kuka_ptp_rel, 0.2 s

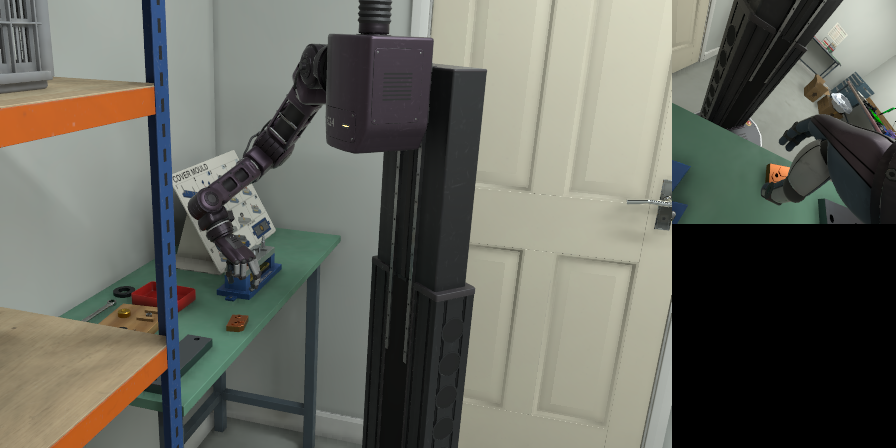R joints 1 49 -35 98 79 -76 -101, 253 -201 84, 0 0 -100, -52 85 0, 52, tips 12 7 104, 20 71 105, 5 71 106, -8 34 55, -18 33 50. Torso joints 870. Base. Camera 741 1111 663, -47 -83 -30, -88 48 4

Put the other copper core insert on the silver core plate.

PTP_REL {A1 7.22, A2 -2.83, A3 -7.89, A4 -4.08, A5 -0.88, A6 -2.37, A7 -4.20}
